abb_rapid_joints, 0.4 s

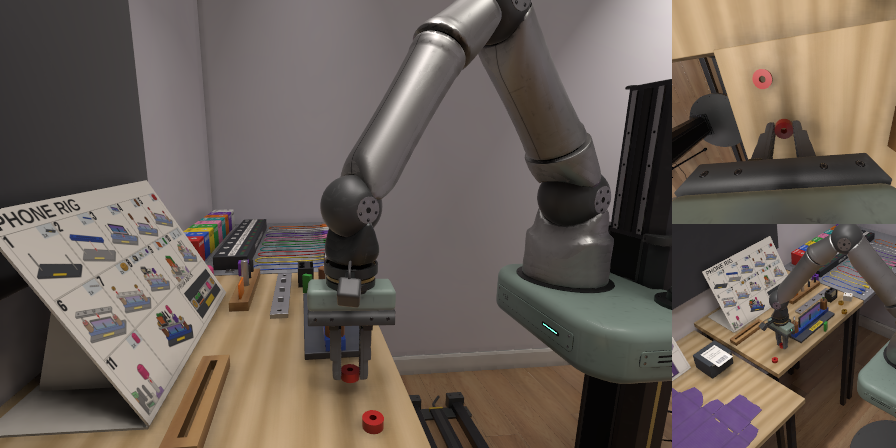R joints -21 35 3 109 -3 35 -60, 489 199 834, 1 0 -100, 100 -6 1, 25. Torso joints 486. Base. Camera 548 654 1129, -9 -98 -20, -100 9 -1
MoveAbsJ [-21.2,34.8,3.3,109.4,-3.3,35.5,-59.8], vmax, fine, tool0;
g_MoveTo 24.8;
Set_torso [486.0];
Set_base [0.0,0.0,0.0];

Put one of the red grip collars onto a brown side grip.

MoveAbsJ [-20.2,25.0,-1.6,109.3,0.9,45.7,-47.0], vmax, fine, tool0;
g_MoveTo 0.0;
Set_base [0.0,0.1,0.0];
